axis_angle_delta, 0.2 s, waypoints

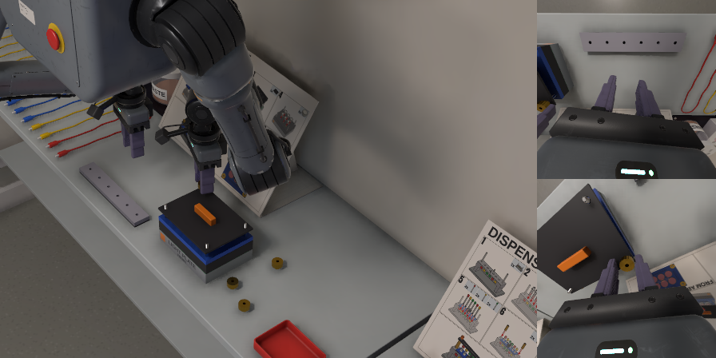R 265 56 118, 0 0 -100, 34 94 0, 31. L 202 240 130, 0 0 -100, 18 98 0, 36. Base. Camera -609 -1149 1381, 51 58 -64, 77 -63 4

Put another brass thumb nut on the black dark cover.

right position: 0.1 -0.1 1.5; rotation: 0.81 -0.10 0.58 0.9; gripper: 3.9
left position: 0.0 0.0 0.0
base: 0.0 0.0 0.0
